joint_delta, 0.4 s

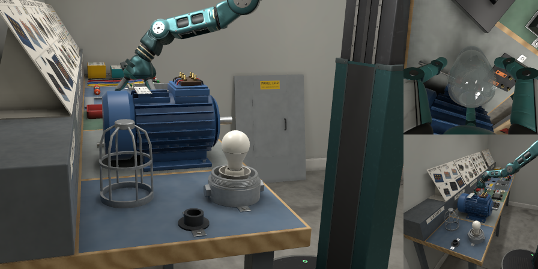R joints 35 38 37 24 -40 143, 548 -290 100, 1 0 -100, -98 20 0, 102, tips 0 -59 153, 51 30 152, -51 29 152. Torso joints 842. Base. Camera 928 1007 387, -40 -88 -27, -91 41 2

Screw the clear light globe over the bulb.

R502500501505497491473t500515500i487493500m513493500 B500500500
